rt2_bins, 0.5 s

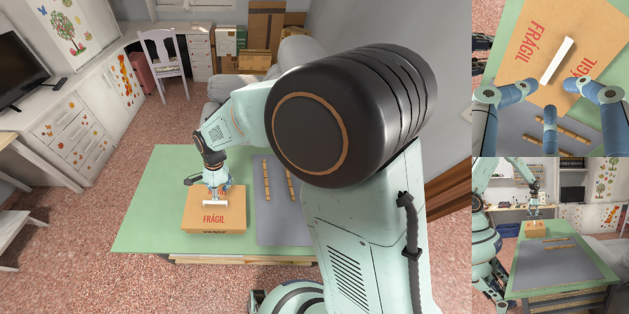R 356 299 989, -8 0 -100, 100 4 -8, 36, tips 0 -26 147, 23 13 147, -23 13 147. Base. Camera 45 214 1567, 64 4 -77, 6 -100 0

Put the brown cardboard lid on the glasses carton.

0 130 97 154 130 114 128 189 128 128 128 128 128 128 128 128 128 128 128 128
